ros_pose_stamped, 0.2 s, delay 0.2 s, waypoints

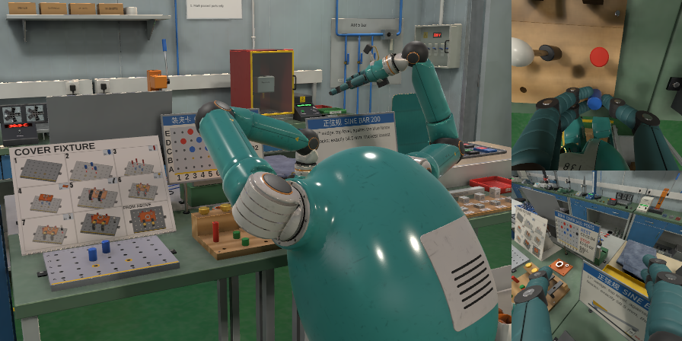R 405 -424 403, 88 21 -42, 28 -96 11, 126, tips 0 -75 146, 12 74 147, -12 74 147. L 330 -164 44, 0 1 -100, -33 -95 0, 11, tips 0 14 144, 12 -13 146, -12 -14 146. Base. Camera -642 956 547, 70 -67 -23, -70 -72 -1
right_pose: {position: {x: 0.4052, y: -0.4239, z: 0.4030}, orientation: {x: -0.829, y: -0.146, z: -0.539, w: 0.031}}
right_gripper: {position: 0.1261}
right_thumb: {thumb_x: 0.0000, thumb_y: -0.0749, thumb_z: 0.1456}
right_index: {index_x: 0.0115, index_y: 0.0736, index_z: 0.1467}
right_middle: {middle_x: -0.0115, middle_y: 0.0736, middle_z: 0.1467}
left_pose: {position: {x: 0.3296, y: -0.1645, z: 0.0438}, orientation: {x: -0.986, y: 0.165, z: 0.003, w: 0.003}}
left_gripper: {position: 0.0108}
left_thumb: {thumb_x: 0.0000, thumb_y: 0.0144, thumb_z: 0.1444}
left_index: {index_x: 0.0115, index_y: -0.0130, index_z: 0.1455}
left_middle: {middle_x: -0.0115, middle_y: -0.0141, middle_z: 0.1460}
base: {forward: 0.0000, left: 0.0000, turn_left: 0.000}

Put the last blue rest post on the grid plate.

right_pose: {position: {x: 0.4046, y: -0.4244, z: 0.4029}, orientation: {x: -0.829, y: -0.146, z: -0.539, w: 0.031}}
left_pose: {position: {x: 0.3346, y: -0.1559, z: 0.0940}, orientation: {x: -0.986, y: 0.165, z: 0.003, w: 0.003}}
left_gripper: {position: 0.0000}
left_thumb: {thumb_x: 0.0000, thumb_y: 0.0084, thumb_z: 0.1425}
left_index: {index_x: 0.0115, index_y: -0.0090, index_z: 0.1445}
left_middle: {middle_x: -0.0115, middle_y: -0.0071, middle_z: 0.1438}
base: {forward: 0.0000, left: -0.0002, turn_left: 0.000}
